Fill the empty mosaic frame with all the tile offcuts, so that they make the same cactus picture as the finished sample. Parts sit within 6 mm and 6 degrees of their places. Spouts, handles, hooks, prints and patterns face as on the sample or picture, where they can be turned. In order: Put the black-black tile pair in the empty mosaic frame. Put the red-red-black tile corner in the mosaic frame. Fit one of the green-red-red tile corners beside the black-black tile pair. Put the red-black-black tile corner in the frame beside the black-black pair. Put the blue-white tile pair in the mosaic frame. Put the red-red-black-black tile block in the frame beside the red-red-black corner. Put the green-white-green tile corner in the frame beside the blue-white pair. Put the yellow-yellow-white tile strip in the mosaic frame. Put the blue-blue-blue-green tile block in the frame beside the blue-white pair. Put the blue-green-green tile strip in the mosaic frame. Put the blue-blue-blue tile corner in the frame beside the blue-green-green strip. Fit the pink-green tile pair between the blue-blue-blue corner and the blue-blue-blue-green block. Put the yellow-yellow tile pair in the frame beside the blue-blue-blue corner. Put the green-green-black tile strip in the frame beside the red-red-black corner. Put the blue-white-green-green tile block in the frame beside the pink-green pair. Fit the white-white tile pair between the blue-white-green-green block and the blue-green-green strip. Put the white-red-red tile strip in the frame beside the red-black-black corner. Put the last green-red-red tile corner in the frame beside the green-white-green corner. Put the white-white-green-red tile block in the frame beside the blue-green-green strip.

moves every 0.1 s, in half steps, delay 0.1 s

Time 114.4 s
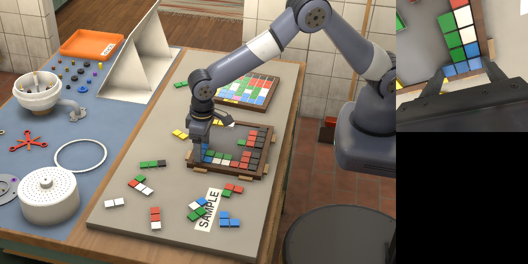C538 R503748550499600500472499404078e572642566

hold
hold
R502498501500500500510
R502498501499500502506
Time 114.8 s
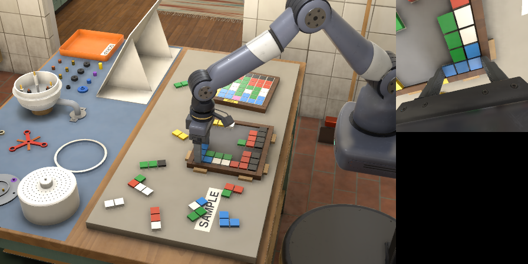C538 R503748550499600500472499404078e572642566

hold
R502496501500500500500
hold
hold
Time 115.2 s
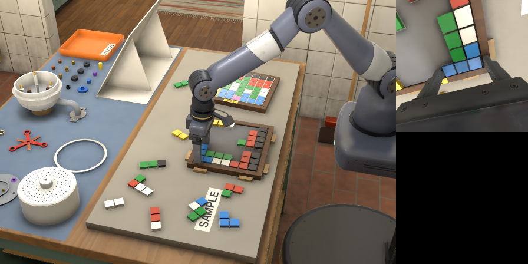C538 R503748550499600500472499404084e572642566

hold
R504486502
R501476507
R498478530500502500500
R494486557500506500506
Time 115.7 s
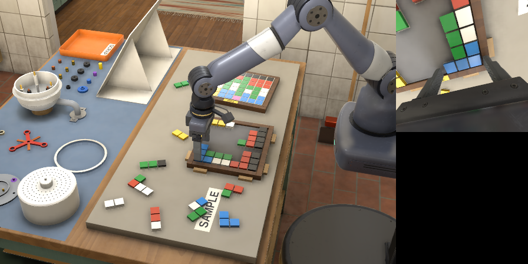C538 R502744553499600500472499404084e573641567

R492492582500512500500
R489496598500518500500
R488498611500524500500
R488498611500528500500
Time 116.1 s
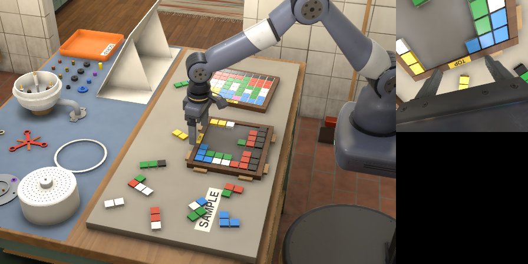C538 R500744573499600500459499409090e572640577

R489498609500528500500
R487498608500528500500
R486498610502528501500
R488500611502530501500
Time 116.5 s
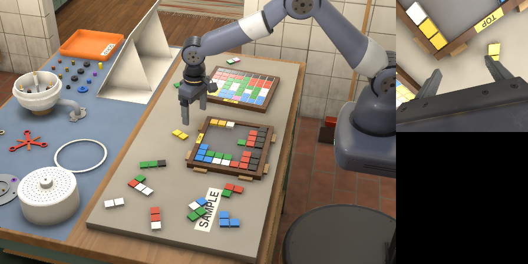C538 R497744594499600499443499418090e571642586

R487498608500528500500
R488498611500528500500
R488498606500528500500
R488500611500530500500
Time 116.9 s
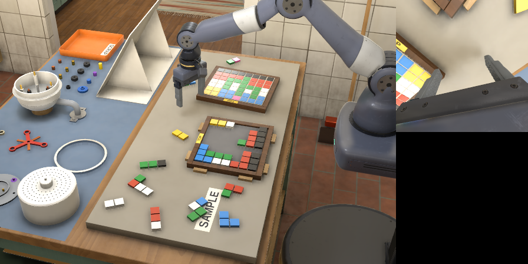C538 R494743620499600499425499434090e568649601

R486500610502530501500
R487500604502526501500
R487504597500524500500
R490510585499520502500
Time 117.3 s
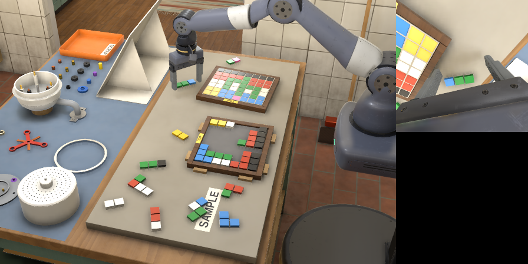C538 R490744644500600499413499451090e565660612

R495514561501514503500
R498514534502508501500
R498510514
hold
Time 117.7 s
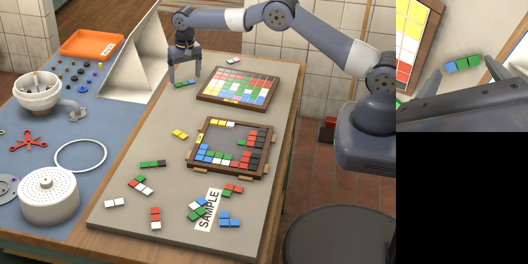C538 R489747653499600500409499458090e564668617

hold
R503498499
R503500499
R503506499
R501512498
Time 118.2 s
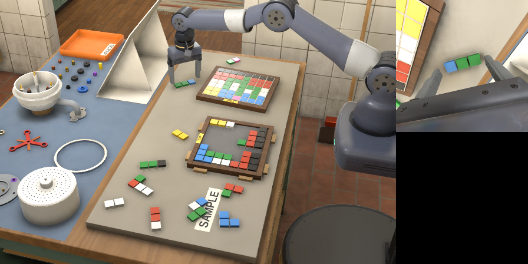C538 R489748653499600500410499457090e564667617

R501516498
R502516501
R502510501
R503504499
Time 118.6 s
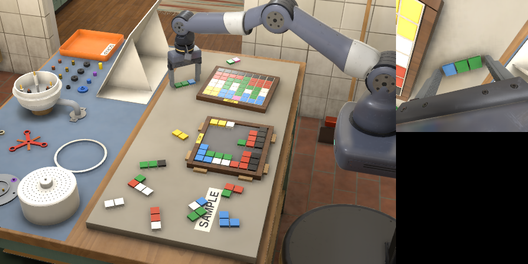C538 R489751653499600500410499457090e564669618

hold
hold
hold
R502498501500500500484
hold
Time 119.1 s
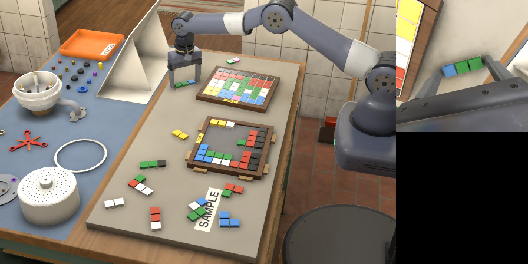C538 R489751653499600500410499457089e563669618

hold
hold
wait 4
R502486501
R503472497
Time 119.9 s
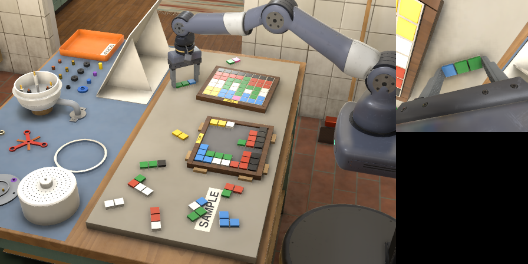C538 R489751653499600500410499457078e564669618

R507462484500492500500
R515460465500478500500
R528466438500458500500
R538480414500438500500
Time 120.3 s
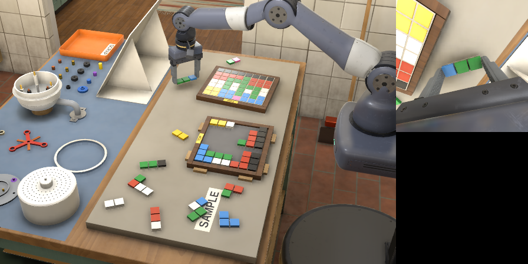C538 R491745649499600500413499451078e565662615

R542490401499422497500
R542496401499414497500
R544498401498410499500
R544496401500408500500
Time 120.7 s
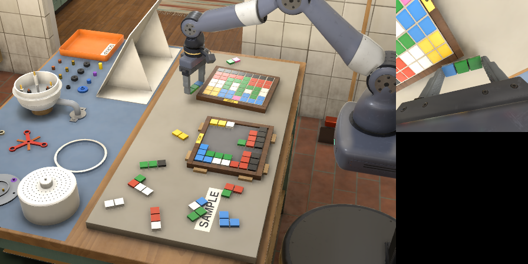C538 R499742629500600500452500412078e571647605

R545496400500408500500
R545498400498408499500
R544498401498408499500
R542498401497408501500
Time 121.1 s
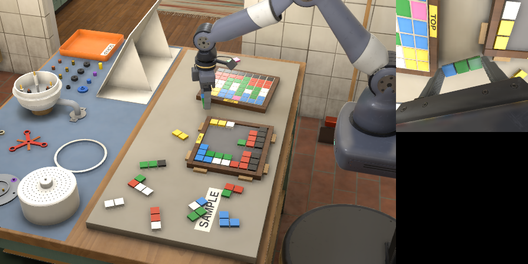C538 R508742608500600500518500402078e577636594

R542498401499408502500
R543500403500410500500
R540502410500418500500
R534506423498428499500
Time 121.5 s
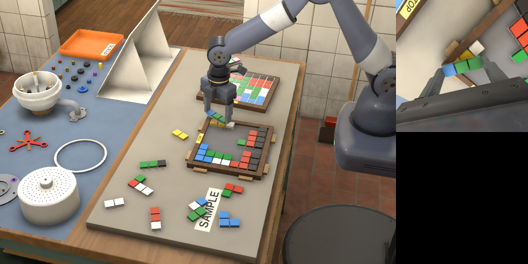C538 R518742583500600501581501442078e584629581

R527512444498448499500
R516514468498470499500
R507508485500486500500
R503502497500496500500
